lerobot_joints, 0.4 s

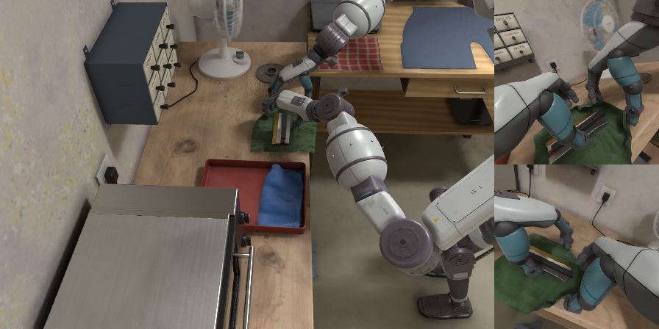R joints 91 64 -81 118 42 -53 70, 696 -215 861, 4 22 -98, 100 2 4, 84, tips 21 6 153, 30 110 155, 6 110 154. L joints 77 29 -70 111 10 -54 68, 724 -134 876, 30 -37 -88, -86 30 -42, 77, tips 21 -5 153, 30 -103 155, 6 -101 155. Torso joints 436. Base. Camera 700 984 1855, 9 -67 -74, -100 -9 -4
{"right_j1.pos": 91.3, "right_j2.pos": 63.6, "right_j3.pos": -81.0, "right_j4.pos": 118.4, "right_j5.pos": 42.0, "right_j6.pos": -52.7, "right_j7.pos": 70.1, "right_grip.pos": 71, "right_thumb_x.pos": 21.3, "right_thumb_y.pos": 5.7, "right_thumb_z.pos": 152.8, "right_index_x.pos": 29.8, "right_index_y.pos": 110.3, "right_index_z.pos": 154.7, "right_middle_x.pos": 5.9, "right_middle_y.pos": 110.2, "right_middle_z.pos": 154.4, "left_j1.pos": 76.6, "left_j2.pos": 28.8, "left_j3.pos": -70.2, "left_j4.pos": 111.0, "left_j5.pos": 9.8, "left_j6.pos": -53.7, "left_j7.pos": 67.9, "left_grip.pos": 65, "left_thumb_x.pos": 21.4, "left_thumb_y.pos": -4.5, "left_thumb_z.pos": 153.4, "left_index_x.pos": 29.9, "left_index_y.pos": -102.7, "left_index_z.pos": 154.9, "left_middle_x.pos": 6.1, "left_middle_y.pos": -101.5, "left_middle_z.pos": 154.6, "t1.pos": 435.8, "forward.pos": 0.0, "left.pos": 0.0, "turn_left.pos": 0.0}

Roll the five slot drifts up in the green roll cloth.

{"right_j1.pos": 94.5, "right_j2.pos": 61.7, "right_j3.pos": -81.1, "right_j4.pos": 115.0, "right_j5.pos": 53.0, "right_j6.pos": -56.6, "right_j7.pos": 64.5, "right_grip.pos": 71, "right_thumb_x.pos": 21.4, "right_thumb_y.pos": 5.4, "right_thumb_z.pos": 152.8, "right_index_x.pos": 29.7, "right_index_y.pos": 110.5, "right_index_z.pos": 154.6, "right_middle_x.pos": 5.9, "right_middle_y.pos": 110.4, "right_middle_z.pos": 154.4, "left_j1.pos": 82.6, "left_j2.pos": 30.0, "left_j3.pos": -69.8, "left_j4.pos": 111.7, "left_j5.pos": 22.3, "left_j6.pos": -63.1, "left_j7.pos": 65.9, "left_grip.pos": 56, "left_thumb_x.pos": 21.5, "left_thumb_y.pos": -5.3, "left_thumb_z.pos": 153.4, "left_index_x.pos": 29.9, "left_index_y.pos": -92.8, "left_index_z.pos": 154.9, "left_middle_x.pos": 6.1, "left_middle_y.pos": -92.0, "left_middle_z.pos": 154.6, "t1.pos": 435.3, "forward.pos": -0.1, "left.pos": 0.0, "turn_left.pos": 0.0}
